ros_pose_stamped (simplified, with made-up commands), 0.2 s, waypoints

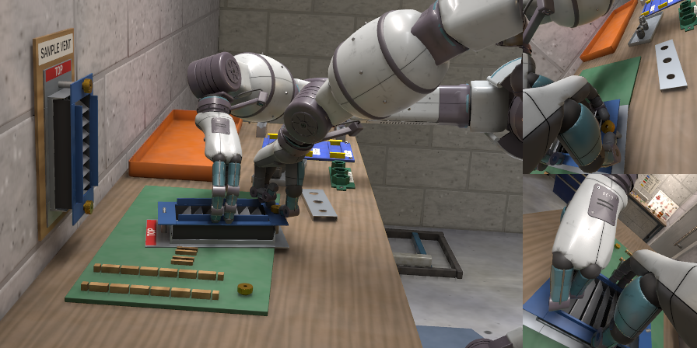R 781 205 70, 3 1 -100, -16 99 1, 97, tips 22 0 153, 30 117 154, 6 118 154. L 679 191 53, 1 -3 -100, -59 81 -3, 13, tips 24 -35 134, 26 -82 135, 9 -54 93. Base. Camera 688 1595 512, 1 -96 -26, -100 -3 5
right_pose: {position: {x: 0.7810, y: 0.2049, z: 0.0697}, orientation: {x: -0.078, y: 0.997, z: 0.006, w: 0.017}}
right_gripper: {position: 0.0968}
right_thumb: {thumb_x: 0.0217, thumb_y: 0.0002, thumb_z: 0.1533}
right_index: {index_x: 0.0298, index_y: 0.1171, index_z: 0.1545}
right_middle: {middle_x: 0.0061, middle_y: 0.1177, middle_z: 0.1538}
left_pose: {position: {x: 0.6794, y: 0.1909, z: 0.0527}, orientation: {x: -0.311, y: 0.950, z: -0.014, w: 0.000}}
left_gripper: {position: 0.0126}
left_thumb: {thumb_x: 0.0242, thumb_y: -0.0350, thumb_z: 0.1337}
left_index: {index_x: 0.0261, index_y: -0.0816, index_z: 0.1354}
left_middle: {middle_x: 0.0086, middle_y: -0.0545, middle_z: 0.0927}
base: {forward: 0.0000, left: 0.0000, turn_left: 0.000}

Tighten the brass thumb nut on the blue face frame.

right_pose: {position: {x: 0.7830, y: 0.2043, z: 0.0588}, orientation: {x: -0.079, y: 0.997, z: 0.003, w: 0.015}}
right_gripper: {position: 0.0821}
right_thumb: {thumb_x: 0.0230, thumb_y: 0.0283, thumb_z: 0.1533}
right_index: {index_x: 0.0294, index_y: 0.0992, index_z: 0.1556}
right_middle: {middle_x: 0.0055, middle_y: 0.1079, middle_z: 0.1542}
left_pose: {position: {x: 0.6809, y: 0.1913, z: 0.0508}, orientation: {x: -0.313, y: 0.950, z: -0.013, w: 0.000}}
left_gripper: {position: 0.0134}
left_thumb: {thumb_x: 0.0240, thumb_y: -0.0351, thumb_z: 0.1337}
left_index: {index_x: 0.0261, index_y: -0.0817, index_z: 0.1355}
left_middle: {middle_x: 0.0086, middle_y: -0.0547, middle_z: 0.0919}
base: {forward: -0.0001, left: 0.0000, turn_left: 0.000}
